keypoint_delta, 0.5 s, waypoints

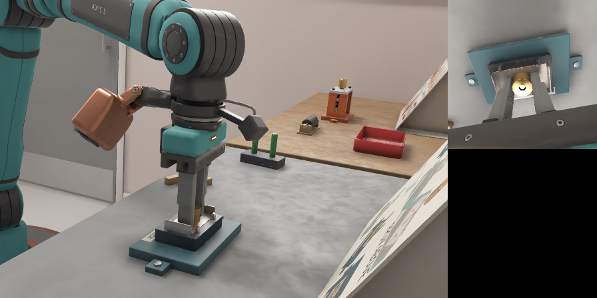R -24 258 611, 0 100 0, -33 0 -94, 25. Camera 307, 2 26 96, 100 -8 0

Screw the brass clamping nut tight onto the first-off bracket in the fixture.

R499500500495501474505501524
